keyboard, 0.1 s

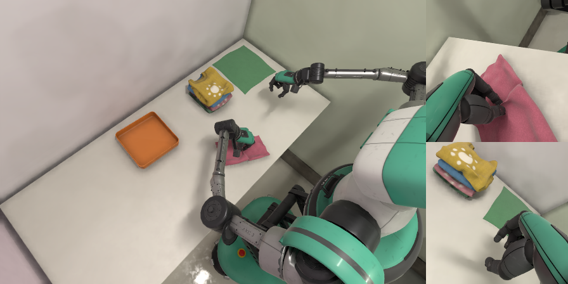R 370 863 720, 0 100 0, -72 0 70, 17, tips 15 24 124, 15 70 126, 6 43 74, -10 41 66, -21 39 60. L 224 975 483, -1 100 0, -97 -1 -25, 0, tips 15 -41 125, 16 -56 127, 6 -45 63, -10 -43 56, -22 -42 51. Base. Camera 992, 9 88 46, 100 -10 0

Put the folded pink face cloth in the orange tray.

R> x1 L> r3
